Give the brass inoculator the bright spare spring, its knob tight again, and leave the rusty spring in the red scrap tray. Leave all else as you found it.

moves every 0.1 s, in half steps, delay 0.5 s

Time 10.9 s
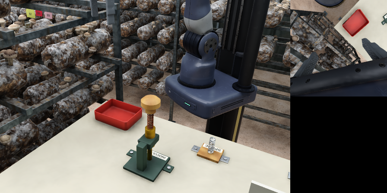C529 R467552457501600499552499414110e541494498

hold
R510502484500494500500
R523508455500486500500
R536514431500478500500
R546518415500474500500
R548520409500472500500
R550520407498472500500
R548518409498474500500
R550518409500474500500
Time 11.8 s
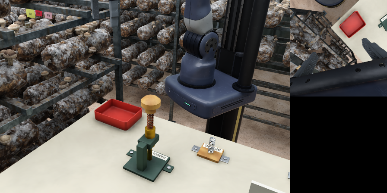C529 R471553451501600500558499418110e541494497

R548520409500476500500
R548520409498476500500
R548518409498476500500
R548518409498478500500
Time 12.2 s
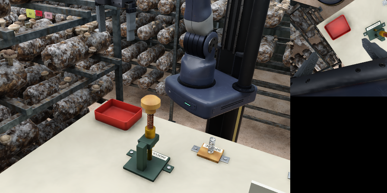C529 R481557430500600500573500432110e540495491

R546518415498482500500
R544516421500482500500
R536514433500486500500
R527510451498490500500
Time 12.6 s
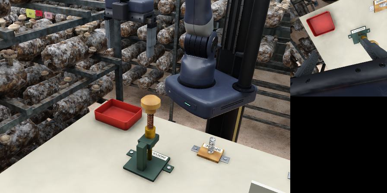C529 R491562410500600500585500447110e539498481

R515504472498494498500
R506500490
hold
hold
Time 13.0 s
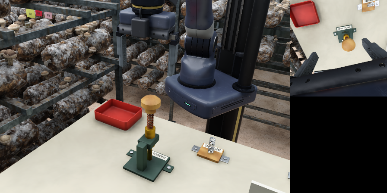C529 R501566391500600501592501460110e538504468

hold
hold
R500498504
R500498506
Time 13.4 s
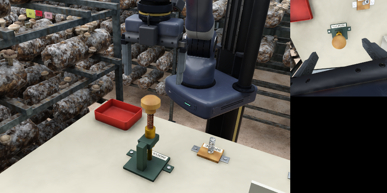C529 R504567385500600500593500463110e538507462

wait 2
R500502502500500500460
R498526496500500502460
R496552490500500502460
R496564492500500500461
R496560498
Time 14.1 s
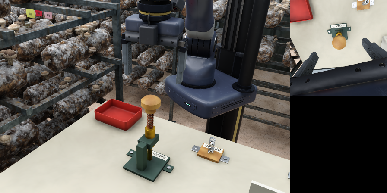C529 R504567385500600500593500463110e538507463

R498548502
R500532504
R500516504
R500504502
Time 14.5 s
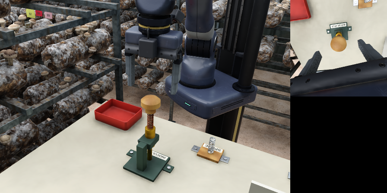C529 R503575383500600500593500463087e537508461

hold
R502498502500500500460
R500498504500500500460
R500498504500500500460
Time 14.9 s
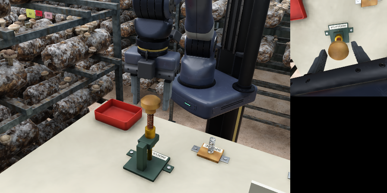C529 R503585383500600500593500463062e537509459

R500498502500500500460
R502498502500500500460
R500498502498500500490
R500498502498500500490
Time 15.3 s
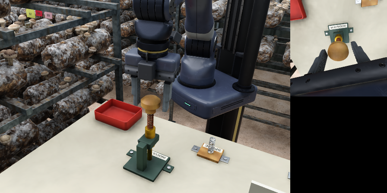C529 R503585383500600500593500463056e537509459

R500498502500500500490
hold
hold
hold
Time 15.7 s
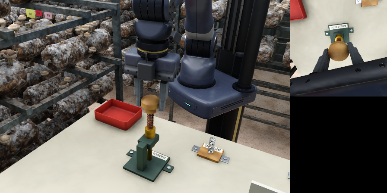C529 R503585383500600500593500463045e537509459

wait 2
R502496502500454500500
R502496502500408500500
R502496502500392500500
R500496502502392500500
R500496502502390500500
R502494502502390500500
R502494502502392500500
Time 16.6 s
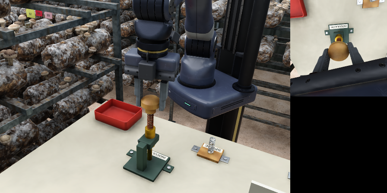C529 R503585383500600500597500476045e537509459

R502494502502390498500
R502494502502392498500
R502494502502390498500
R502494502502390500500
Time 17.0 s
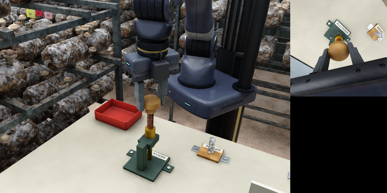C529 R503585383500600500584500555045e537509459

R502494502502392500500
R502494502502392500500
R502492502502398500500
R502492502502436500500
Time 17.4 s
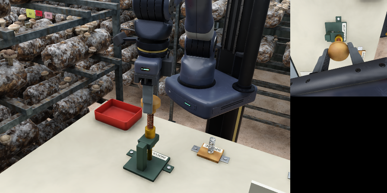C529 R503585383500600500517500599045e537509459

R500492502502478500500
hold
hold
R500496502500504502510
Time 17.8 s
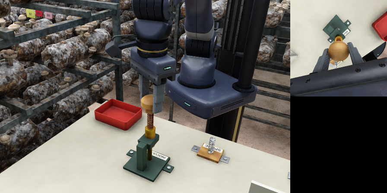C529 R503585383500600499439501580045e537509459

R500498502500514502500
R500498502500552500500
R500500504500590500500
R500500504500606502500
